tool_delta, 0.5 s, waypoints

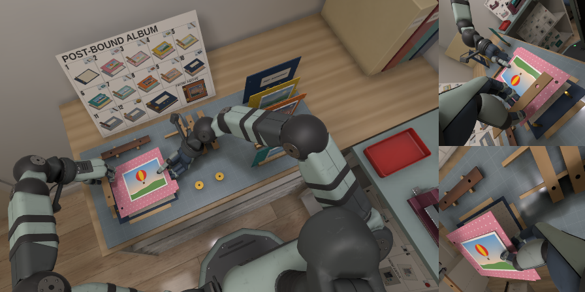R -165 850 253, -82 18 -54, 16 98 8, 0, tips 13 33 104, 18 46 106, 3 46 105, -10 48 103. L -315 816 218, 0 100 -1, -91 0 -41, 16, tips 12 -25 104, 20 -53 105, 5 -54 105, -9 -36 48. Base. Camera 952, 1 93 37, 100 -1 0

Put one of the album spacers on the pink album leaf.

R508504522498499499499t501515494i499491497m500495497r500500500 L500500500500500500485t501493498i499503499m500502499r500500500 B500500500
